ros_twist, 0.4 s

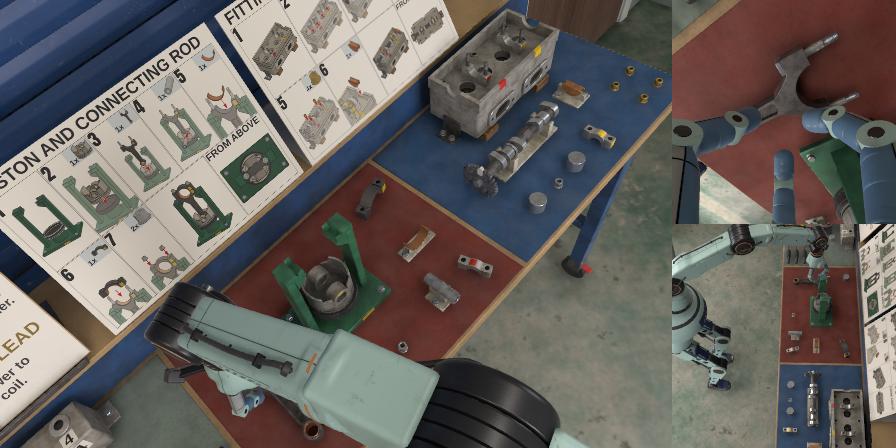R 619 172 74, -1 -8 -100, 49 -87 6, 38, tips 0 -29 146, 22 13 145, -22 13 145. Base. Camera 269 166 863, 49 -27 -83, -69 -71 -17

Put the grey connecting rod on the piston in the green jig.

twist: {linear: {x: 0.005, y: 0.003, z: -0.002}, angular: {x: 0.01, y: -0.01, z: -0.05}}
gripper: {position: 0.047}
thumb: {thumb_x: 0.000, thumb_y: 0.000, thumb_z: 0.000}
index: {index_x: 0.000, index_y: 0.000, index_z: 0.000}
middle: {middle_x: 0.000, middle_y: 0.000, middle_z: 0.000}
cmd_vel: {linear: {x: 0.000, y: 0.000}, angular: {z: 0.000}}
